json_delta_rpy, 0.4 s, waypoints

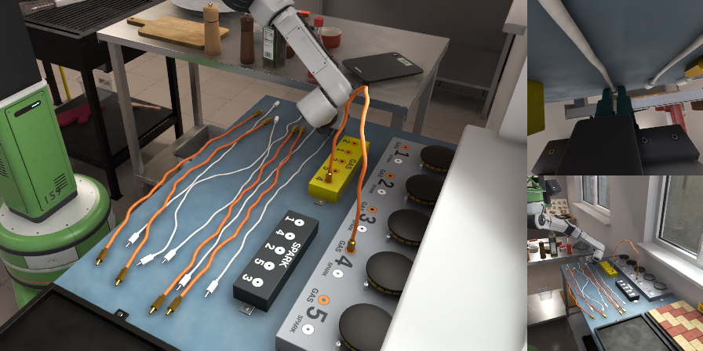R 790 387 19, 0 79 -62, -100 0 0, 11. Base. Camera 1152 -726 721, -37 70 -61, 88 48 1

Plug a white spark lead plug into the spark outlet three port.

{"arm": {"position": {"x": 3.8, "y": -20.2, "z": 66.9}, "rotation": {"roll": -6.9, "pitch": -3.1, "yaw": 3.3}, "grip": 0.00}, "base": {"forward": 0.0, "left": 0.1, "turn_left": 0.0}}
